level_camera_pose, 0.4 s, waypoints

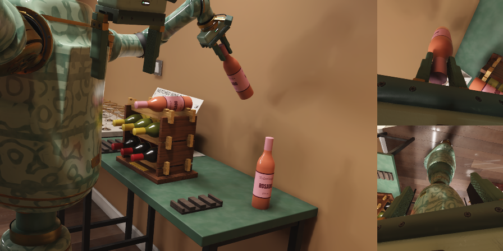R -99 44 632, -8 99 13, -55 6 -83, 110. L 133 14 1392, 55 72 42, -57 69 -44, 28. Base. Camera 495, 2 20 98, 100 -9 0
R475511408492599513445506417110 L533504598555572542443569456028 B500500500

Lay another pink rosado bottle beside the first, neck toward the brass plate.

R475511408492599513445507417110 L533503598556572542444570456018 B529421615
